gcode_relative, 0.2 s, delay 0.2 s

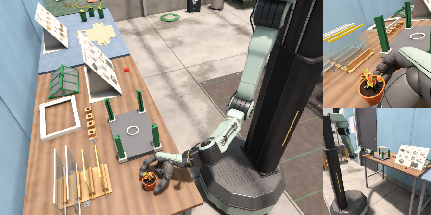R 681 289 40, 70 30 -64, 39 -92 0, 67, tips 20 13 149, 31 99 150, 8 99 150, -13 48 79. Base. Camera 723 781 857, -16 -72 -67, -96 27 -6

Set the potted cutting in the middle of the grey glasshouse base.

G91 G1 X0.0 Y0.0 Z0.0 A0.0 B0.0 C0.0 S54.1
M100 (thumb) 0.0 1.7 0.0
M100 (index) 0.0 -3.0 0.0
M100 (middle) 0.0 -2.9 0.0
